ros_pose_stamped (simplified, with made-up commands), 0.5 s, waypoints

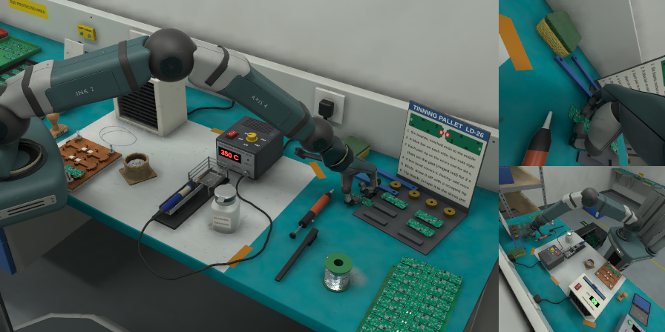R 761 -245 -4, 3 -32 -95, 100 7 0, 10, tips 17 30 106, 18 65 107, 6 44 68. Base. Camera 10 -1090 917, 38 71 -60, 88 -47 0
pose: {position: {x: 0.7615, y: -0.2453, z: -0.0035}, orientation: {x: 0.672, y: 0.722, z: -0.110, w: 0.122}}
gripper: {position: 0.0095}
thumb: {thumb_x: 0.0171, thumb_y: 0.0296, thumb_z: 0.1056}
index: {index_x: 0.0178, index_y: 0.0647, index_z: 0.1069}
middle: {middle_x: 0.0062, middle_y: 0.0436, middle_z: 0.0684}
base: {forward: 0.0000, left: 0.0000, turn_left: 0.000}

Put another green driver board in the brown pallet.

pose: {position: {x: 0.7610, y: -0.2453, z: 0.0149}, orientation: {x: 0.672, y: 0.722, z: -0.111, w: 0.121}}
gripper: {position: 0.0057}
thumb: {thumb_x: 0.0174, thumb_y: 0.0316, thumb_z: 0.1051}
index: {index_x: 0.0186, index_y: 0.0609, index_z: 0.1061}
middle: {middle_x: 0.0062, middle_y: 0.0446, middle_z: 0.0654}
base: {forward: -0.0001, left: 0.0000, turn_left: 0.000}
